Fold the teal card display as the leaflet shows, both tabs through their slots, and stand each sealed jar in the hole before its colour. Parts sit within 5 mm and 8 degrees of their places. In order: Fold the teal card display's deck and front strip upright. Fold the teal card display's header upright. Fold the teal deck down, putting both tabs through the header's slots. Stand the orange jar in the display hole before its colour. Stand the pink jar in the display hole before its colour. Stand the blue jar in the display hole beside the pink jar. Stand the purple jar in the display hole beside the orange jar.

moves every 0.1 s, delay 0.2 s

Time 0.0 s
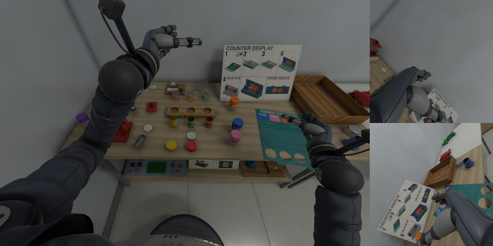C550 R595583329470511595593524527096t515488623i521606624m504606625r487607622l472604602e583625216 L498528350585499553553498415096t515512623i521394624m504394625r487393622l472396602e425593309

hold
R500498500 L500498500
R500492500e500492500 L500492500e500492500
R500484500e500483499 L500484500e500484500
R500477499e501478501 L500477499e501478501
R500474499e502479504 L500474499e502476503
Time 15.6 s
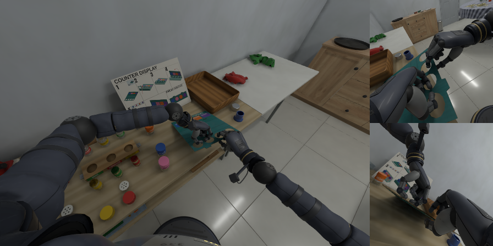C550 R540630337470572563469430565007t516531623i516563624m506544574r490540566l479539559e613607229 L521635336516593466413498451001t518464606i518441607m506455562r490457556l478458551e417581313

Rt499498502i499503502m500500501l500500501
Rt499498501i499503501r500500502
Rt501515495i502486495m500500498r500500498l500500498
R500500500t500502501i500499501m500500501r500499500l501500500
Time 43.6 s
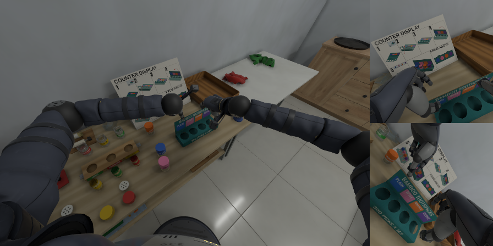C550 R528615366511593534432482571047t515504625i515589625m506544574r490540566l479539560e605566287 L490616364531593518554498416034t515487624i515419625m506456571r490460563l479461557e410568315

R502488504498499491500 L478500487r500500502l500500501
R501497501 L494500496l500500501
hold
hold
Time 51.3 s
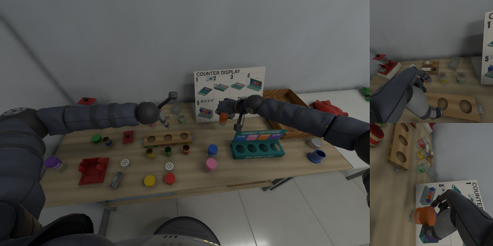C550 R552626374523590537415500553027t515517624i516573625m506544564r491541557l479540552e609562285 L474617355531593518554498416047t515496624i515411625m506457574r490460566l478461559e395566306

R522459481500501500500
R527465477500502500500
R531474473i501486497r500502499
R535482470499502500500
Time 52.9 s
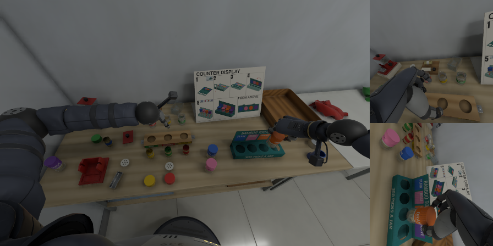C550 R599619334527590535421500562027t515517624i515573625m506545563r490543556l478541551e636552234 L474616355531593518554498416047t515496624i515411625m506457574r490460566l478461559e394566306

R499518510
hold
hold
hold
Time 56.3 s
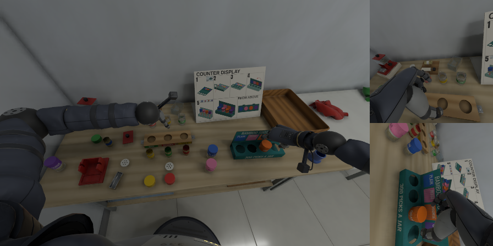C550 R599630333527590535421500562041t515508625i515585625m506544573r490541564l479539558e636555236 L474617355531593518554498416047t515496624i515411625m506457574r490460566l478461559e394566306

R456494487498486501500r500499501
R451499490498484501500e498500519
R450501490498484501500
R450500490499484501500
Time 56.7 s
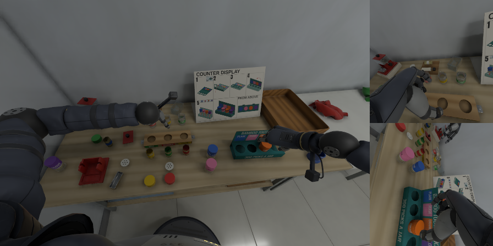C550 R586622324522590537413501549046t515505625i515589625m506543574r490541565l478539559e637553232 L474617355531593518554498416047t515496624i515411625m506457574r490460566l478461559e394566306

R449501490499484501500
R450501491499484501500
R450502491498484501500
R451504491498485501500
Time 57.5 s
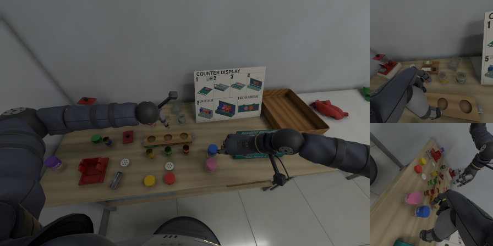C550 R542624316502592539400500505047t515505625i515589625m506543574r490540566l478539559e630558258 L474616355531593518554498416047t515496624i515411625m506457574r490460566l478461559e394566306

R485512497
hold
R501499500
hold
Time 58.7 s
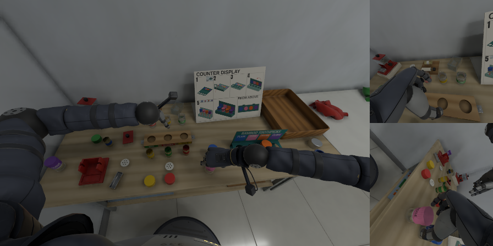C550 R528642314501592539400500501042t515507625i515585625m506544574r490540566l478539559e621571268 L474617355531593518554498416047t515496624i515411625m506457574r490460566l478461559e394566306

Rt500502500i500496500m500500501r500500501
Rt500509500
Rt500503500i500495500
Rt500504500
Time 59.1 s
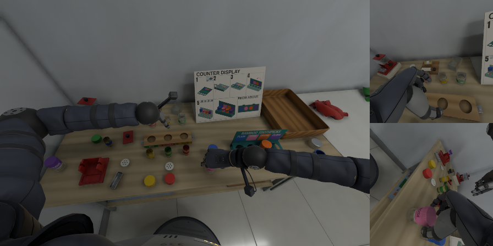C550 R528643314501592539400500501033t515513625i515578625m506543574r490541566l478539559e621572268 L474617355531593518554498416047t515496624i515411625m506457574r490460566l478461559e394566306

Ri500496499
Rt501512498i501489498m500500497r500500497l501500499
Rt502520496i502482496l501500497
Rt501522495i502480495m500500497r500500497
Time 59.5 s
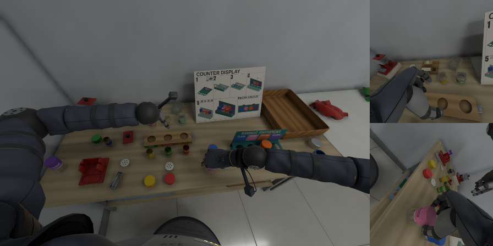C550 R528643314501592539400500501028t515516625i515575625m506543574r490540566l478539559e621572268 L474617355531593518554498416047t515496624i515411625m506457574r490460566l478461559e394566306

Rt501522495i502478495m500500497r500500497l501500497
Rm500500497r500500497
Rt501520496i503479496m500500497r500500497l500501498
Rt501518496i503481496m500500497r500500497l500500498
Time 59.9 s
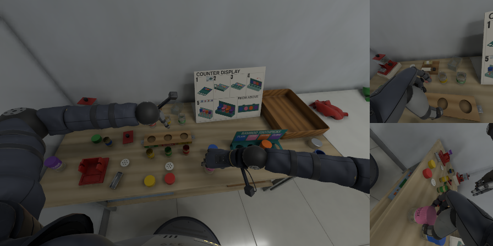C550 R528643314501592539400500501025t515519624i514574625m506544570r490540562l479539556e621572268 L474617355531593518554498416047t515496624i515411625m506457574r490460566l478461559e394566306

Rt501517497i503483497m500500497l500500498
R500496500t500513498i501486497m500500497r500501497l500501498
R500478500t500512498i501487498m500500497
R500458500i501488498l500501499
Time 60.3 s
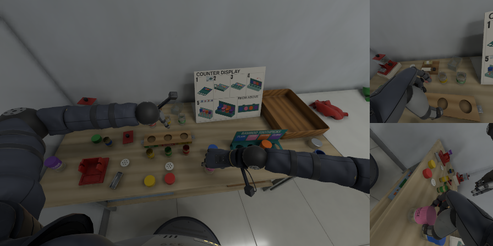C550 R528643314501592539400500501026t515518624i515574625m507544566r490540559l479540553e621572268 L474617355531593518554498416047t515496624i515411625m506457574r490460566l478461559e394566306

R502448501t500511498m500501498r500501499l500501499
R505450503500501500500i501489498
R518462511500506500500t500510498m500501499r499501499
R531477518499512500500r499501499
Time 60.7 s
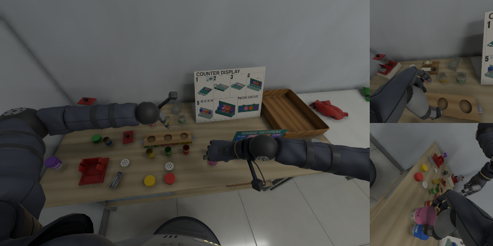C550 R529626314501592539400500502027t515518624i515574625m507544563r490541557l478541551e623564267 L474617355531593518554498416047t515496624i515411625m506457574r490460566l478461559e395566306

R541490522499516500500t501512498i502488498r500502499e514487478
R545497521500517500500t501514498i502486497
R547499520501517500500t501515498i502485497
R548500517500517500500t501516498
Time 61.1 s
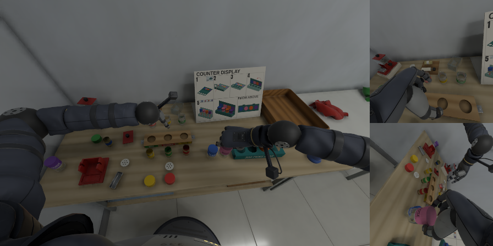C550 R543617321508592538402500520027t515518624i515574625m506545563r490543556l478542551e628556261 L474616355531593518554498416047t515496624i515411625m506457574r490460566l478461559e394566306

R549500514500516500500t501516497i502485497
R550500511500516500500
R551500508500516500500t501514497i502486497
R548502507500515499500
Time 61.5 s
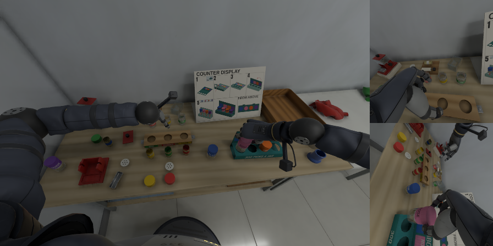C550 R565616328516592535410500543027t515518624i515574625m506545563r490543556l478542551e633555249 L474616355531593518554498416047t515496624i515411625m506457574r490460566l478461559e394566306

R536513510500511499500
R522524514500507500500t501516498i501485497
R509531516t501518497i501484496e496506515
R501531516i501483496
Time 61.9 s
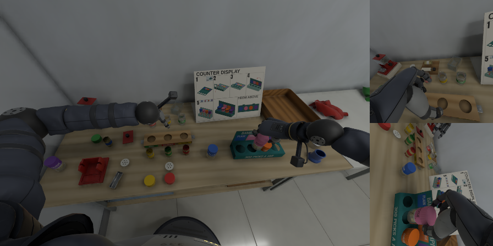C550 R583620332523592531420500560027t515517624i516574625m506545563r490543556l478542551e635554241 L474616355531593518554498416047t515496624i515411625m506457574r490460566l478461559e394566306

R499519510501500499500t501517497i501484497
Rt501516497i502485497
Rt501515497
Rt501514498i502486498
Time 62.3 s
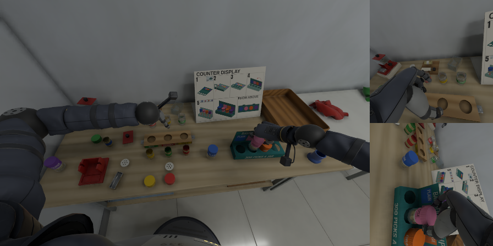C550 R584631337524592530421500561027t515518624i514574625m506545563r490543556l478542551e634558246 L474617355531593518554498416047t515496624i515411625m506457574r490460566l478461559e394566306

hold
hold
R499502501t501512498i502487497
R499505501t501511499i501489498
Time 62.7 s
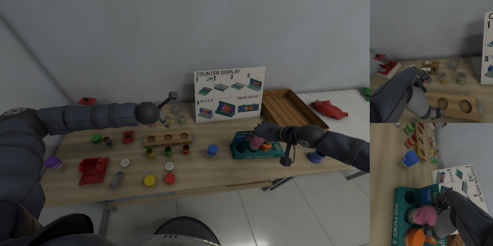C550 R584631337524592531421500561027t515518624i515574626m506545563r490543556l478542551e634558247 L474617355531593518554498416047t515496624i515411625m506457574r490460566l478461559e394566306

R499509501t501510499i501490498
R500512500t501511498
R500516500t501512498
R500520499
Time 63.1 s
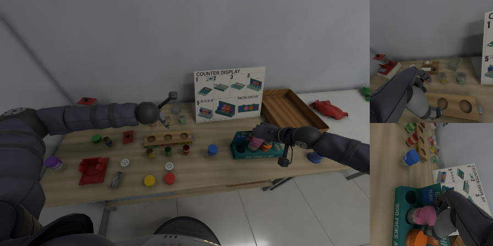C550 R584634338524592531421500561027t515517624i515574625m506545563r490543556l478542551e633559248 L474617355531593518554498416047t515496624i515411625m506457574r490460566l478461559e394566306

R500519500t500513498i501487498
R500515500t500514498
R500508500i502486497
Rt501513498i502487497
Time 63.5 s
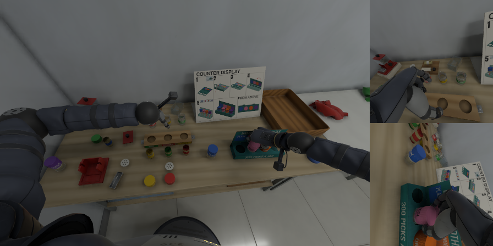C550 R584642338524592531421500561027t515518624i515574625m506545563r490543556l478542551e632562249 L474617355531593518554498416047t515496624i515411625m506457574r490460566l478461559e394566306

Rt501512499i502488498
hold
Rt501510499i501490499
Rt500503499i500497499
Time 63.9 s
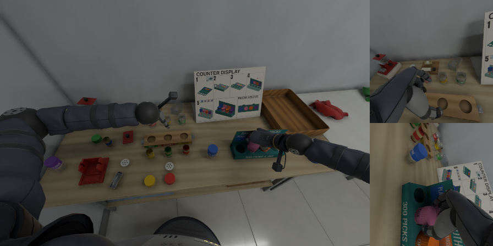C550 R584643338524592531421500561027t515517625i516574625m506545563r490543556l478542551e632563250 L474617355531593518554498416047t515496624i515411625m506457574r490460566l478461559e394566306

Rt500499500i500501500
Rt500498500i500502500
Rt500498500i500502500
hold
Rt500497500i500503500
R501500499i500504500m500499505r500498504l501498502
R501497498t501497500i500504500m500499506l500498505
R501484496t501495500i500506500m500500506r500498507l500499504
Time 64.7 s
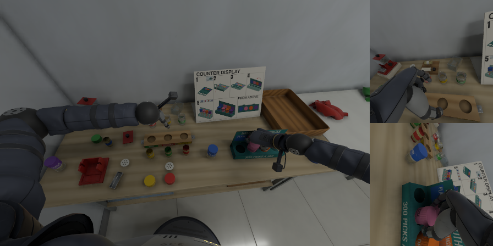C550 R584643338524592531421500561033t514513625i515578625m506545563r490543556l478542551e632563250 L474617355531593518554498416047t515496624i515411625m506457574r490460566l478461559e394566306

R501470494m500500506r500500504l500499503
R500461484m500500505r499500504l500500502
R496460475t500497500i500503500m500499504
R481468478500498500500t500496500i500505500m500500502r500500502l501500502
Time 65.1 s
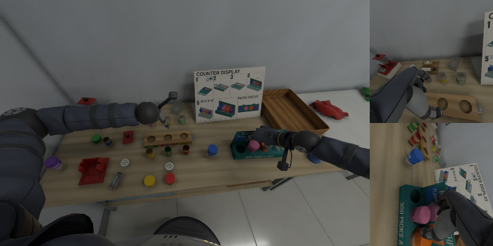C550 R584634335524592531421500561041t515509625i515584625m507544571r490541563l478539556e633560246 L474617355531593518554498416047t515496624i515411625m506457574r490460566l478461559e394566306

R464479487499496500500i500504500l501500502
R454490497499495500500r500499501e494501525
R450498504500495500500r500499501l500500501
R448501506500494500500
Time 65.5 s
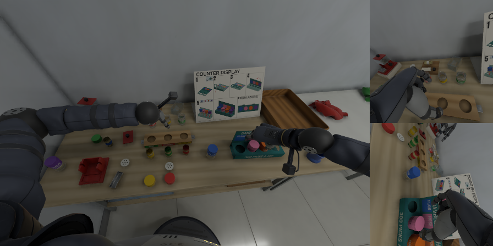C550 R574622328523592532419500558046t515505625i515589625m506544574r490541565l479539558e635556242 L474616355531593518554499416047t515496624i515411625m506457574r490460566l478461559e394566306

R448502505500494500500
R450505504500495500500
R451511504500496501500
R455520505
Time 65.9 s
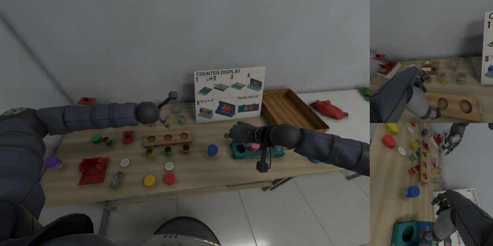C550 R552622330520592533414500551047t515505625i515589625m506544574r490540566l479539559e629560257 L474616355531593518554498416047t515496624i515411625m506457574r490460566l478461559e394566306

R461527504500499500500
R477519502
Re494503506
R500500499
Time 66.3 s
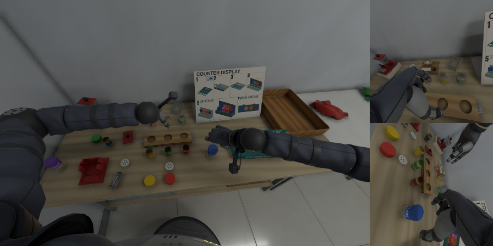C550 R533631332519592533413500549047t515505625i515589625m506544574r490540566l479539559e619570272 L474617355531593518554498416047t515496624i515411625m506457574r490460566l478461559e395566306

hold
R500502500t500503500i500497500
R499512501t500504500i500495500
R498523500t500502500i500497500
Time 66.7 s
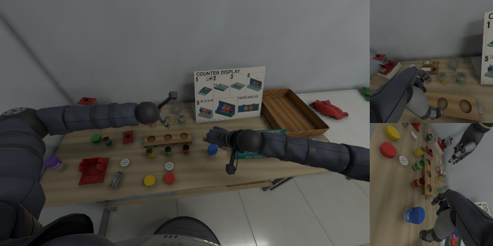C550 R533632332519592534413500549047t515505625i515589625m506544574r490540566l479539559e617571274 L474616355531593518554498416047t515496624i515411625m506457574r490460566l478461559e394566306

R499526499t500504500i500497500
R499522499t500506500i500494500m500500499
R500513500t500501500i500498500m499500500
Rt500505500i500494500
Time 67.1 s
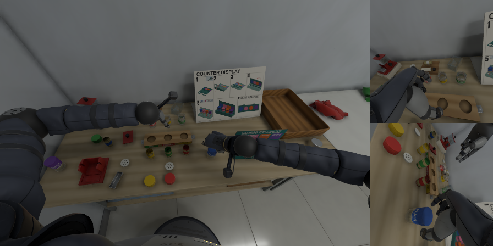C550 R532641332519592534413500549040t515509625i515584625m506544574r490540566l479539559e616575273 L474616355531593518554498416047t515496624i515411625m506457574r490460566l478461559e394566306

R500500500t500499500i500502500m500500501
Rt500502500i500496500
Rt500503500i500495500
Ri500495500
Rt500504500i500495500
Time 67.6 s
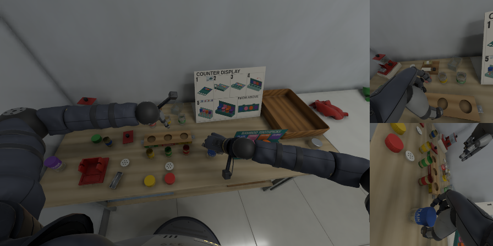C550 R532643332519592534413500549035t515512625i515581626m506544574r490540566l479539559e615577273 L474616355531593518554498416047t515496624i515411625m506457574r490460566l478461559e394566306

Rt500504500i500497500
Rt500500499i500499500
Rt500508499i500492499m500500499r500500499
Rt501516497i502484496m500500497r500500497l500500497
Rt501522496i502478494l501500497
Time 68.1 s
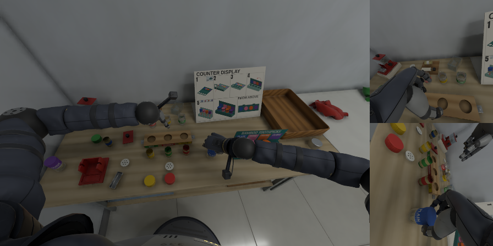C550 R532643332519592534413500549029t515515625i515575626m506544575r490540566l479539559e615577273 L474616355531593518554498416047t515496624i515411625m506457574r490460566l478461559e394566306

Ri502480495m500500497r500500497
Rt501523496i502479495m500500497r500500497l501501498
Rt502522496i503480495m500500497l501501498
Rt502520496i503481496m500500497r500500497l500500498
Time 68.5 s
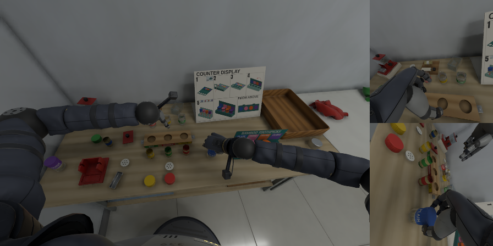C550 R532643332519592534413500549027t515517624i515573625m506544571r490540563l479539556e615577273 L474616355531593518554498416047t515496624i515411625m506457574r490460566l478461559e394566306

R500497500t501517497i502484497m500500497l500500498 L497501500
R500479500t501515497i502485497m500500497r500501497l500500498 L479506504501502504500
R500460500t501514498i501486497m500500497l500501498e507476504 L459512507501504508500
R502451499t501513498i501487497m500500497e509470503 L448512506501505510500
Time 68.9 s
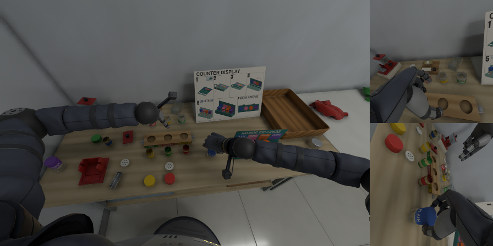C550 R532642332519592534413500549027t515517624i515573625m506544567r490540559l479540553e615577273 L473617355530594518554499416047t515496624i515411625m506457574r490460566l478461559e394566306

R508452499t501512498m500501498r500501499l500501499e512472497 L446509504501506510500
R523463498500503500500i502488498m500501498l500501499e517476486 L447505501501506510500
R539476498500506500500t501513498r499501499e522481474 L448502500501505511500
R547488497500507500500t501515498i502486498r499501499e524485466 L449500497500505511500
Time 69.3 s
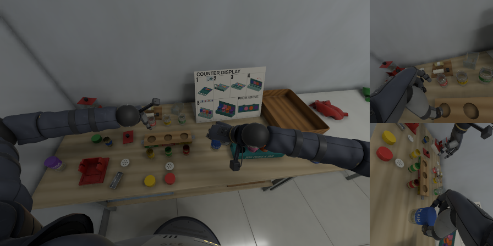C550 R535622332519592534413500549027t515517624i515573625m506544564r490541557l478541552e619566273 L450622358518597518546508412047t515496624i515411625m506457574r490460566l478461559e383563296

R549495497500506500500t501516498i501485497e522488463 L449499495499506511500
R549499498500506500500r500501499e519489463 L448499493499506510500
R546502500500506500500t501514498i501486497 L447500490498505510500
R535513505499505500500t501512498i502487497 L448501487497505510500
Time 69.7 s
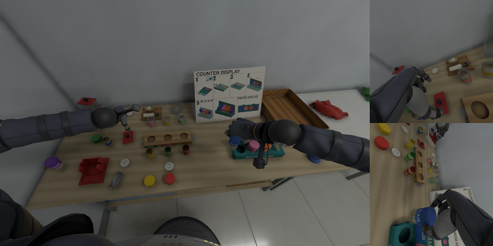C550 R555617330522592532418500557027t515517624i515573626m506545563r490542556l478542551e628559259 L427622357503599517537514408047t515496624i515411625m506457574r490460566l478461559e372558282

R522524510499503500500t500510498i501489498 L449501485497505510500
R510529515i501490498 L450500483497505510500
R502528515t501512498i501490498 L451500480497506510500
R499518509t501515498i501487498 L452500477496506510500
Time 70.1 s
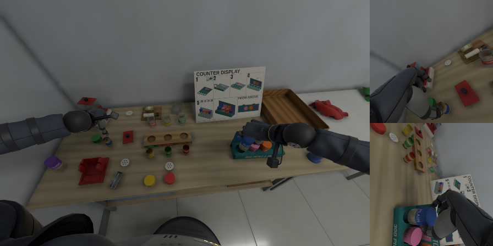C550 R569624333524592530422500562028t515516624i515573625m506545563r490543556l478542551e632558251 L404622351490599513527516405047t515496624i515411625m506457574r490460566l478461559e364553266

Rt501516498i502486497 L453500474494505509500
Ri502485497 L455500472494505509500
Rt501514498i502485497 L456500471494506509500e499489466
Rt501513498i501487497 L457500469494506509500
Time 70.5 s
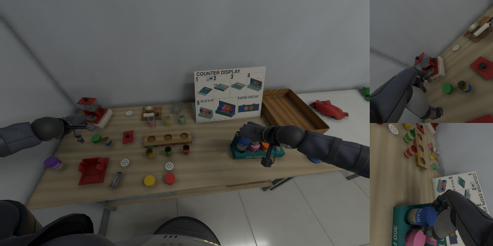C550 R569630336524592530421500562027t515517624i515573625m506545563r490543556l478542551e631562254 L382622341476597508517512402047t515496624i515411625m506457574r490460566l478461559e361547250

L459501468494505508500
Rt501512498i501488498 L459505466493505507500
R500500500 L460509468494504506500
Rt501513498i502487498 L461520475496503504500
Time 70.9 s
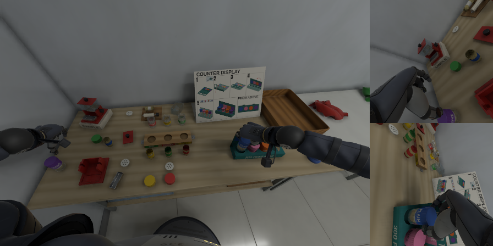C550 R569631336524592530421500562028t515517624i515573625m506545563r490543556l478542551e631562254 L363623327464593502507504400047t515496624i515411625m506457574r490460566l478461559e361541235

L464528483
L478521492
L493507498
Rt501512499i501488498 L500500500
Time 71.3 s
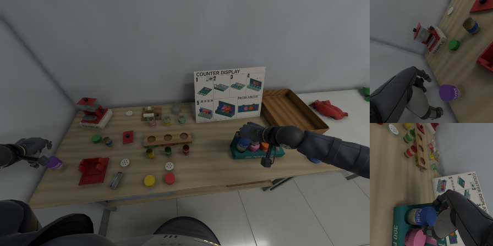C550 R569631336524592530421500562028t515517624i515573626m506545563r490543556l478542551e631562254 L347632317460592498504500400047t515496624i515411625m506457574r490460566l478461559e362538230

hold
hold
Rt501511498i501489498
Rt501510498i501490498
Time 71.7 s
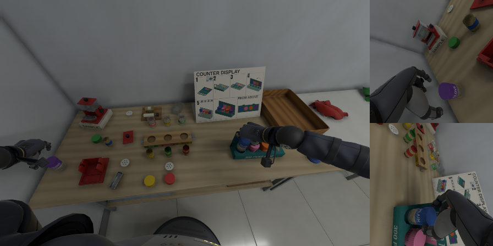C550 R569631336524592530422500562028t515517625i515573626m506545563r490543556l478542551e630562254 L346632317460592498504500400047t515496624i515411625m506457574r490460566l478461559e362538230

Rt501509498i501491498 L501500501
hold
Rt500513498i501488497
Rt501518497i502484496
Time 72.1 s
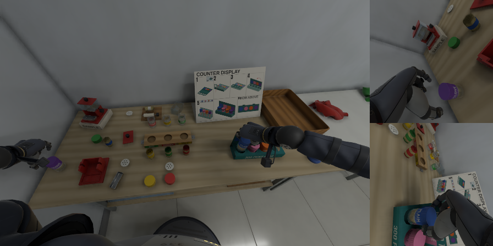C550 R569631336524592530422500562028t515516624i515573625m506545563r490543556l478542551e631562254 L347632317460592498504500400047t515496624i515411625m506457574r490460566l478461559e362538230

Rt501520497i502482496
R500501501t501521496i502481496 L500507500t500497500i500504500
R501504501 L500518502t500491500i500510500m500500498r500500499l501499499
R501507501t501519497 L500525503t500498500i500502500m500499500r499500500l501500500
